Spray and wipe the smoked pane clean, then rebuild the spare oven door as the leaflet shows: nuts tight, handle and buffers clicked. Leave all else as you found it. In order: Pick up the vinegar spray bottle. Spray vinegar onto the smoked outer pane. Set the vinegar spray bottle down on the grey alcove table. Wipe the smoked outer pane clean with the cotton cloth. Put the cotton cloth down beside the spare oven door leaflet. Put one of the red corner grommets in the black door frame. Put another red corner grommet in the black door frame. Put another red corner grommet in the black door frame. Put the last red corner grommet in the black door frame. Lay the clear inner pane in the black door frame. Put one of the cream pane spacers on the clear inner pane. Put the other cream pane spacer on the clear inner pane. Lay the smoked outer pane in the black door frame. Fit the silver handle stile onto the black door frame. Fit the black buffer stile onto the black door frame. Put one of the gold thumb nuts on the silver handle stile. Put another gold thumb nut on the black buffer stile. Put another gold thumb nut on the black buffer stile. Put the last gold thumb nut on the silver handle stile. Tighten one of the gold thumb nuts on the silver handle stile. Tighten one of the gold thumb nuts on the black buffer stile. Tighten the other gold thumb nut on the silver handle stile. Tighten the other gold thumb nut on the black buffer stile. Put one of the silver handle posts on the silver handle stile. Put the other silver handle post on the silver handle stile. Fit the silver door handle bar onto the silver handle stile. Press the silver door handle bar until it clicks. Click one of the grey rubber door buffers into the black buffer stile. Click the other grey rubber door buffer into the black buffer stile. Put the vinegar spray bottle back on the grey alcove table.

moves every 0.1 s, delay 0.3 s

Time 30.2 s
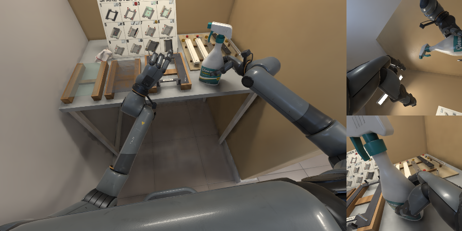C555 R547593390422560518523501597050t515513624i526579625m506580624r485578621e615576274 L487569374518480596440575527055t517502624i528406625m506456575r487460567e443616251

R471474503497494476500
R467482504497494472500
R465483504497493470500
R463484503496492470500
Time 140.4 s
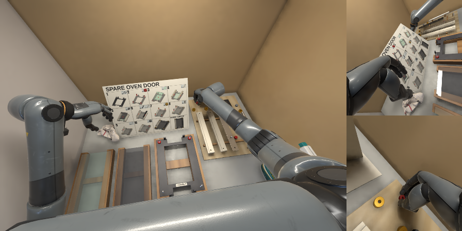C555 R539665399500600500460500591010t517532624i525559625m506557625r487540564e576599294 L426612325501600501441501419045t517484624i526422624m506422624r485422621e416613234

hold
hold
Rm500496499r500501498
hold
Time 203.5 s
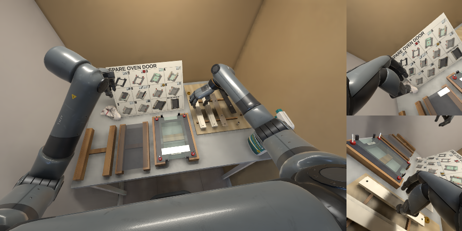C555 R537651378500600499401500484043t517517624i526576625m506577625r485577621e579592300 L434593352500600501515501401020t517471623i525435625m506435625r487460567e406600263

R501510500
R500506500
hold
hold
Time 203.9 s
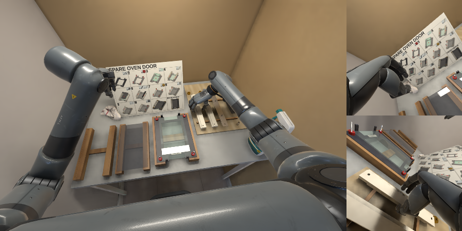C555 R537659378500600499401500485043t517517624i526576625m506577625r485577621e576592301 L434593352500600501515501401020t517471623i525435625m506435625r487460567e406600263

hold
Rt500505500i499494500m500495500r500495500
hold
Rt500505500i499494500m500495500r500495500
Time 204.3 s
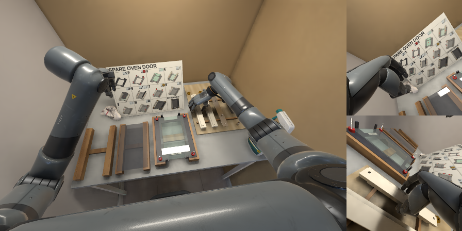C555 R537660378500600500401500485043t517517624i526576625m506577625r485577621e576593301 L434593352500600501515501401020t517471623i525435625m506435625r487460567e406600263

Rt500504500i499493500m500495500r501494500
Rt500500499i499493500m500495500
Rt500499500i500498500m500495500r501494500
Ri500500499m500494500r501494500
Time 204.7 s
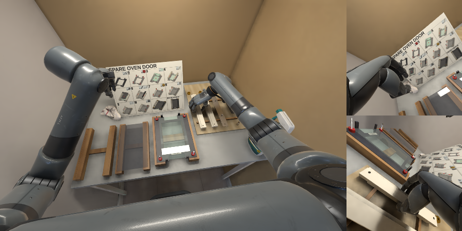C555 R537660378500600500401500485032t517521624i526570625m506571625r485571621e576593301 L434593352500600501515501401020t517471623i525435625m506435625r487460567e406600263

Rm500497500r501494500
Rt501512498i499491498m500498499r500498499
Rt502523495i499485497m500497498r500496499
Rt502530492i499483495m500494497r500495498
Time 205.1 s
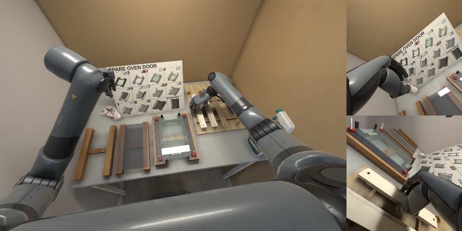C555 R537660378500600500401500485032t517518624i525568625m506566625r486565622e576593301 L434593352500600501515501401020t517471623i525435625m506435625r487460567e406600263

Rt502528492r500496499
Rt502529492i499483495m500493498
R500494500
R500483500
R500469499
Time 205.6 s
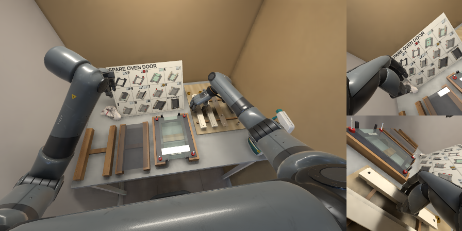C555 R537660378500600500401500485028t517520624i525565625m506566624r486565621e576593301 L434593352500600501515501401020t517471623i525435625m506435625r487460567e406600263

R500455498
R495456491
R488468478
R482483465
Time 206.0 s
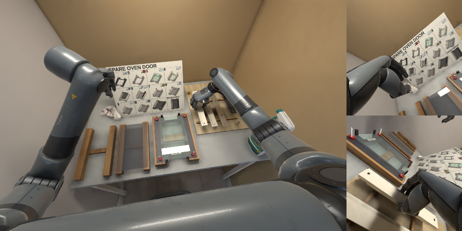C555 R537647378500600500401500485028t516520624i525565625m506566625r486565621e581592299 L434593352500600501515501401020t517471623i525435625m506435625r487460567e406600263

R477493456500500500500
R474499451
R473500449
R474502452
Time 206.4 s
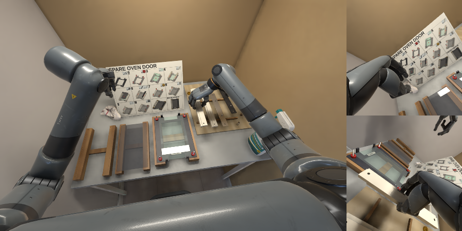C555 R530638364501600501401501485028t516520624i525565625m506566625r486565621e587596290 L434593352500600501515501401020t517471623i525435625m506435625r487460567e406600263

R477506457
R481509465
R486510475
R491508485e497507489
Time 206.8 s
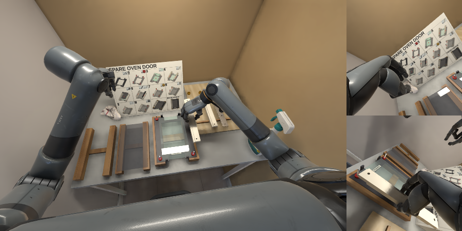C555 R519639343501600501401501485028t516520624i525565625m506566625r486565621e591602277 L434593352501600501515501401020t517471623i525435625m506435625r487460567e406600263

hold
hold
R500499500
hold
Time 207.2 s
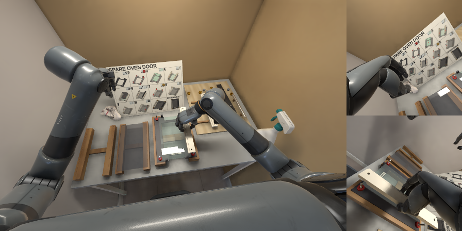C555 R515642335500600500401500485028t516520624i525565625m506566625r486565621e590605271 L434593352500600501515501401020t517471623i525435625m506435625r487460567e406600263

hold
R502500500
R504502500
R505502500
R505502500
R505502500
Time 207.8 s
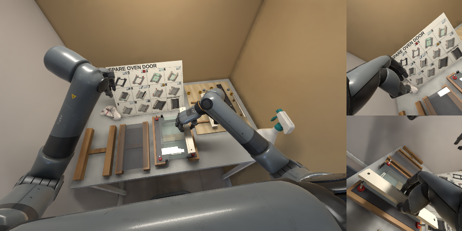C555 R516643336500600500401500485028t516520624i525565625m506566625r486565621e590605271 L434593352500600501515501401020t517471623i525435625m506435625r487460567e406600263

R504503500t504529492i499482494
R504503500
R503503500
R502504500
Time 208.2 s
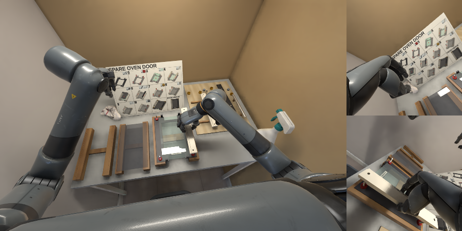C555 R518644336500600500401500485028t516520624i525565625m506566625r486565621e591605270 L434593352500600501515501401020t517471623i525435625m506435625r487460567e406600263

R501505500
R500504500
R499504500
R499504500
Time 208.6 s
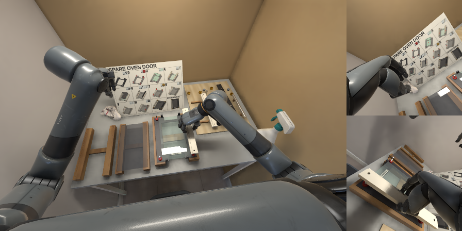C555 R519646336500600500401500485028t517520624i525565625m506565625r486565621e592605270 L434593352500600501515501401020t517471623i525435625m506435625r487460567e406600263

hold
hold
R500505499
R500511499
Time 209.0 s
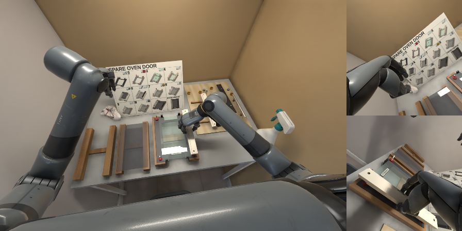C555 R519648336500600500401500485028t517520624i525565625m506565625r486565621e591605270 L434593352500600501515501401020t517471623i525435625m506435625r487460567e406600263

R500514500
R500514500
R500511500
R500507499
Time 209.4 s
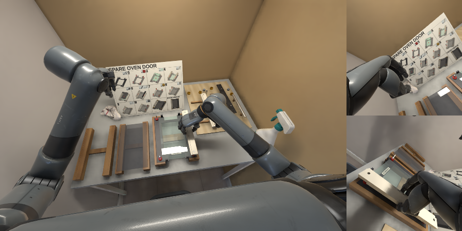C555 R519651336500600500401500485028t516520624i525565625m506565625r486565621e591605269 L434593352500600501515501401020t517471623i525435625m506435625r487460567e406600263

R500503499
hold
hold
R500501500t502515497i499491497m500497499r500498499
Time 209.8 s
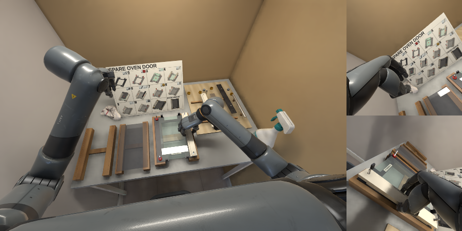C555 R519655336500600500401500485028t516520624i525565625m506565625r486565621e590606269 L434593352500600501515501401020t517471623i525435625m506435625r487460567e406600263

Rt500499500i500499500m500499500r500499500
Ri500501500m500501500r500501500
Rt500499500i500502500m500502500r500502500
R501501500t500499500i500502500m500503500r500503500
Rt500498500i500503500m500503500r500503500
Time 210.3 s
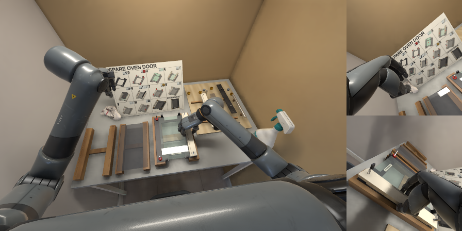C555 R519655336500600500401500485032t516518624i525566625m506566625r486566622e590606269 L435593352500600501515501401020t517471623i525435625m506435625r487460567e406600263

Rt500494500i501512500m500509500r499510500
Rt501497500i501513499
Rt501500500i501513499
Rt500503500
Ri500499500
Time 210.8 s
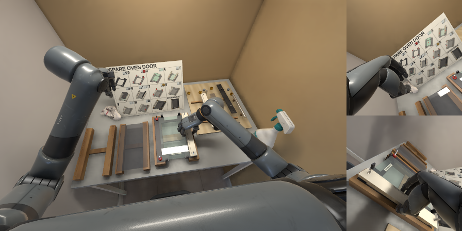C555 R519656336500600500401500485042t516514624i526572625m506573625r485573622e590606269 L434593352500600501515501401020t517471623i525435625m506435625r487460567e406600263

Ri500496501m500501500
R500494500i500495501
R500482500i500497500m500501500
R500467501500501500500
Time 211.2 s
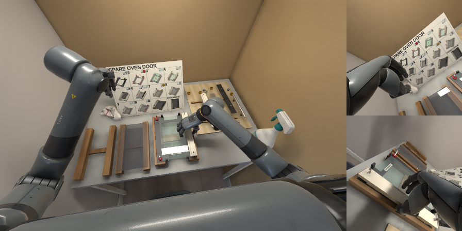C555 R519656336500600500401500485045t517516624i527580624m506576625r485577621e590606269 L434593352500600501515501401020t517471623i525435625m506435625r487460567e406600263

R501454502500503500500
R505460507500514500500e503498497
R512481516499532500500e499505482
R517496522499545500500e495511473
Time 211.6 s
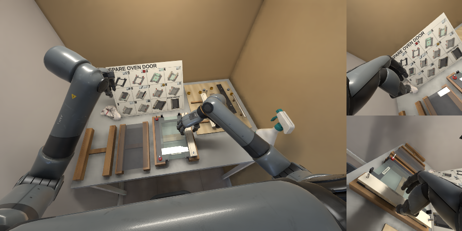C555 R519645336500600500401500486043t516516624i526576625m506577625r485577621e593604270 L434593352500600501515501401020t517471623i525435625m506435625r487460567e406600263

R518501523500548500500e490513473
R518502524501549500500e484515476
R518501524501549500500e476516480
R517501524501549499500
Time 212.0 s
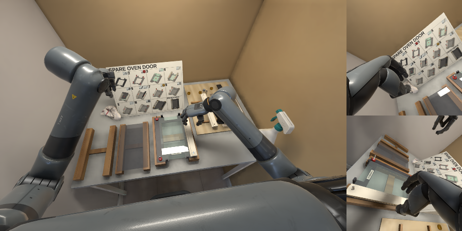C555 R524637343500600499407500536043t516516624i526576625m506577625r485577621e590608261 L434593352500600501515501401020t517471623i525435625m506435625r487460567e406600263

R517502524501549499500
R517502524501549499500
R517501524501548499500
R517501524500549499500e470504520
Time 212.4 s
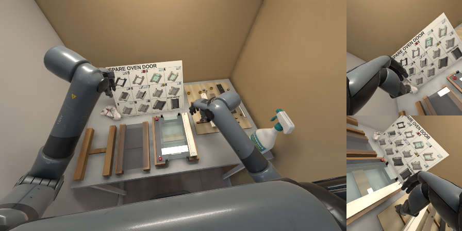C555 R532637354499600499456501590043t516516624i526576625m506577625r485577621e578614256 L434593352500600501515501401020t517471623i525435625m506435625r487460567e406600263

R517502524500549499500e486497532
R517502525501549499500e491492539
R518501525501549499500e488489544
R518502526500548499500e486485548
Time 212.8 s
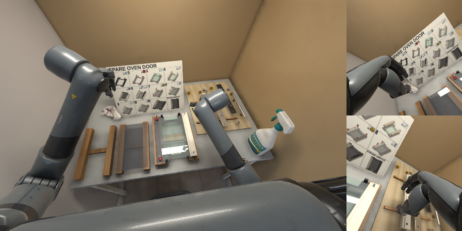C555 R540638365498600499528502596043t516516624i526576625m506577625r485577621e566616264 L435593352500600501515501401020t517471623i525435625m506435625r487460567e407600263

R520505527500547499500e480481548
R518507525500540498500
R514509520500529499500
R510507512500518499500
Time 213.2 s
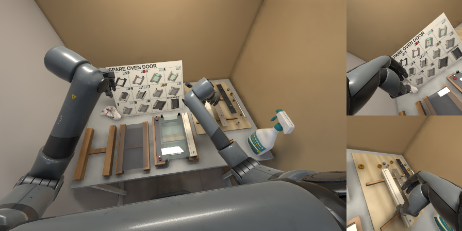C555 R548639376498600500585501552043t516516624i526576625m506577625r485577621e559610284 L434593352500600501515501401020t517471623i525435625m506435625r487460567e406600263

R505503505
R501500501500501500500
hold
hold
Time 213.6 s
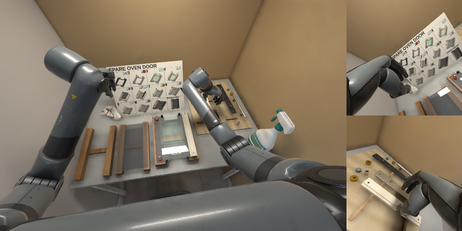C555 R554642383500600500599500516043t516516624i526576625m506577625r485577621e553604293 L435593352500600501515501401020t517471623i525435625m506435625r487460567e406600263

hold
R500509499
R501518498501500500500
R501525498
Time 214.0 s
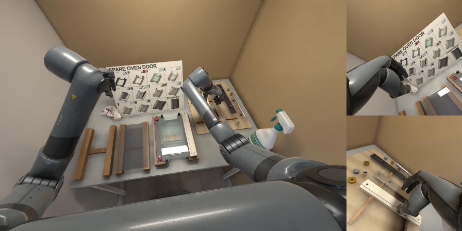C555 R554642384500600500599500516043t516516624i526576625m506577625r485577621e553604293 L434593352500600501515501401020t517471623i525435625m506435625r487460567e406600263

R501529499
R501525499500501500500
R501519499
R500514499
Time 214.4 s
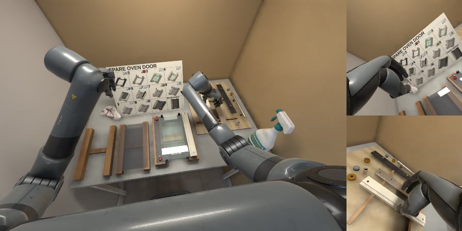C555 R554651383500600501599500516043t516516624i526576625m506577625r485577621e553605292 L434593352500600501515501401020t517471623i525435625m506435625r487460567e406600263

R500511499
hold
R500501500
hold
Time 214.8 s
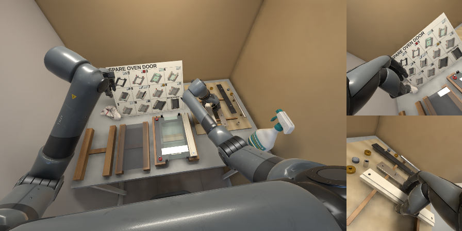C555 R554659383500600500599500515043t516516624i526576625m506577625r485577621e552605291 L434593352500600501515501401020t517471623i525435625m506435625r487460567e406600263

hold
Rt500506500i500495500m500495500r501494499
hold
Ri500495500m500495500
Rt500505500i500495500m500495500r500495500
Rt500505500i500495500m500495500
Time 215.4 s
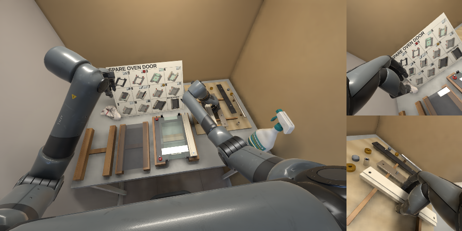C555 R554660383500600501599500515039t516519624i526574625m506575625r485574621e552605291 L434593352500600501515501401020t517471623i525435625m506435625r487460567e406600263

Rt500500499i500500499m500494500r500496500
R500500500t501507498i500497499m500499499r500499500
Rt502518495i499492498m500497498r500499500
Rt503528492i499487497m500495497r500498499
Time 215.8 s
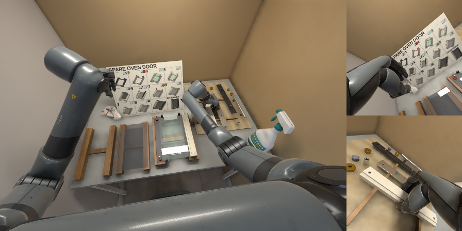C555 R554660383500600501599500515031t516522624i526570625m506570625r485569621e552605291 L434593352500600501515501401020t517471623i525435625m506435625r487460567e406600263

Rt502528492i499486497m500493498r500497499
Rt502526492i499485496r500496499
hold
hold
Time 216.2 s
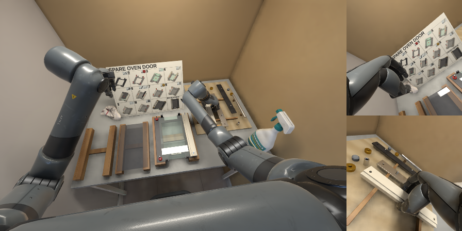C555 R554660383500600501599500515028t517524623i526569624m506570624r485569621e552605291 L434593352500600501515501401020t517471623i525435625m506435625r487460567e406600263

R500488500
R500475500
R499460500500499500500
R497452498500496500500e507500501
R488460492500486500500e511506491
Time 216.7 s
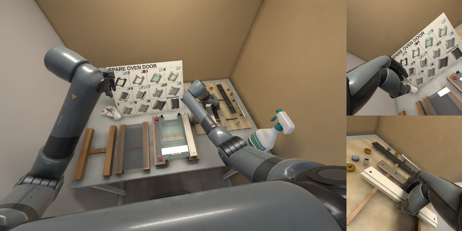C555 R554656383500600501599500515028t517525623i526569625m506570625r485569621e552605291 L434593352500600501515501401020t517471623i525435625m506435625r487460567e406600263

R478476485500475499500e513512479
R470490479500466499500e516515471
R465497477499461500500e519515468
R463500476499459500500e521512469
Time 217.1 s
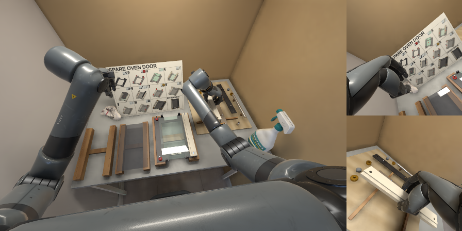C555 R550639380500600501596500529028t517525623i526569625m506570625r485569621e556608287 L434593352500600501515501401020t517471623i525435625m506435625r487460567e406600263

R463500476500459501500e523508472
R464500476500459501500e524504476
R464500476499459501500e524501481
R463500476499459501500e523498486
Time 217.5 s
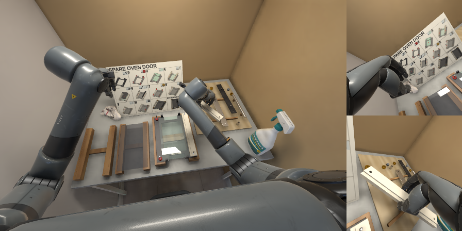C555 R535638370500600501563499578028t517525623i526569625m506570625r485569621e566613274 L434593352501600501515501401020t517471623i525435625m506435625r487460567e406600263

R463500476500459501500e523496492
R463500476500459500500
R463500476499459500500
R464499477499459501500
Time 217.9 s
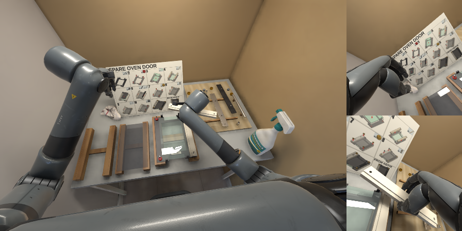C555 R519638359500600500506500600028t517525623i526569625m506570625r485569621e576613267 L434593352501600501515501401020t517471623i525435625m506435625r487460567e406600263

R464499477499459501500
R464500477499459501500
R464500477499459501500
R463499478499459501500
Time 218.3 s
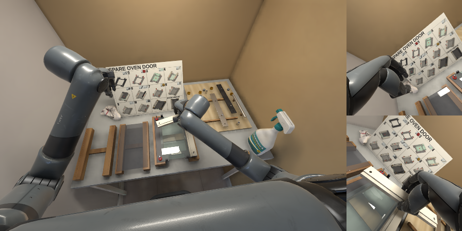C555 R503638348500600500446500584028t517525623i526569625m506570625r485569621e583609271 L434593352500600501515501401020t517471623i525435625m506435625r487460567e406600263

R464500478499459501500
R466504479500462501500
R469508482500466501500
R476509486499473501500
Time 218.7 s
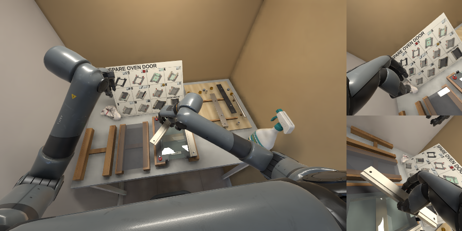C555 R487638338500600500407500536028t517525623i526569625m506570625r485569621e583603284 L434593352500600501515501401020t517471623i525435625m506435625r487460567e406600263

R483508490499481500500
R491504495499490500500
hold
R500499501500500501500
